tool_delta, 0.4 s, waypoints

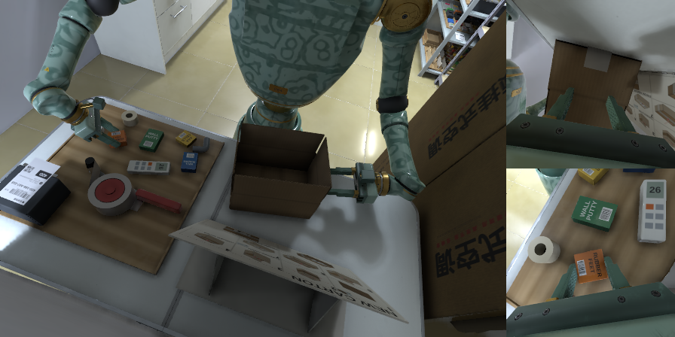R -361 688 556, 47 87 17, 35 -1 -94, 49. L 303 632 404, -97 21 11, -11 1 -99, 60. Base. Camera 723, 10 82 56, 99 -12 0

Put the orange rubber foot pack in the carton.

R540511456499501502498 L500500500 B500500500
